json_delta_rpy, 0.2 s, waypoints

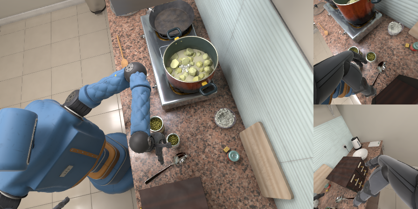R 385 -80 410, 38 71 -60, 77 -60 -22, 96, tips 17 -13 122, 29 106 124, 6 107 125, -18 107 121. L 500 271 248, 42 -32 -85, 48 -72 50, 80, tips 17 1 124, 28 -95 125, 6 -95 124, -13 -40 67. Camera 633 228 1096, -30 23 -93, 83 54 -13

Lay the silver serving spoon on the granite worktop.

{"done": true}
